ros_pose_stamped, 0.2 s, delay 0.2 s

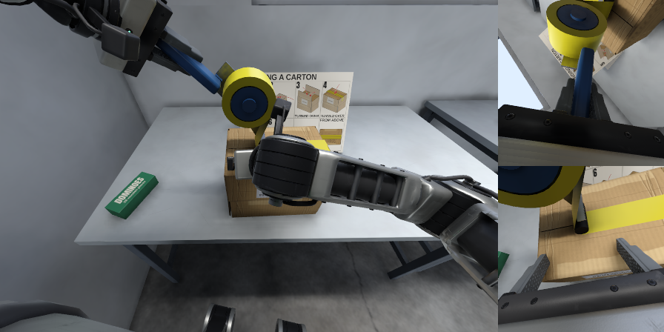R 408 40 209, 72 19 -67, 25 -97 0, 110. L 451 182 393, 70 -42 -58, -15 71 -69, 22. Base. Head 10 46. Camera 118 14 490, 69 12 -72, 18 -98 0
right_pose: {position: {x: 0.4083, y: 0.0401, z: 0.2088}, orientation: {x: -0.907, y: -0.117, z: -0.402, w: 0.052}}
right_gripper: {position: 0.1096}
left_pose: {position: {x: 0.4507, y: 0.1821, z: 0.3933}, orientation: {x: -0.208, y: 0.864, z: -0.322, w: 0.326}}
left_gripper: {position: 0.0218}
base: {forward: 0.0000, left: 0.0000, turn_left: 0.000}
head: {pan: 0.178, tilt: 0.798}

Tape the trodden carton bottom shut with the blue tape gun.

right_pose: {position: {x: 0.4084, y: 0.0395, z: 0.2010}, orientation: {x: -0.910, y: -0.119, z: -0.395, w: 0.049}}
right_gripper: {position: 0.1100}
left_pose: {position: {x: 0.4317, y: 0.2740, z: 0.3709}, orientation: {x: -0.222, y: 0.846, z: -0.360, w: 0.324}}
left_gripper: {position: 0.0000}
base: {forward: 0.0000, left: -0.0001, turn_left: 0.000}
